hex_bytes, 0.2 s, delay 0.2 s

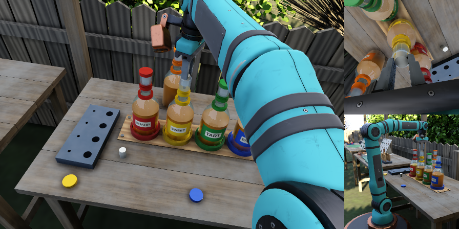R 80 389 597, 0 100 0, -46 0 -89, 23. Camera 691, 6 69 72, 100 -9 0

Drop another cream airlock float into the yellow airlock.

800800800800800800D2F
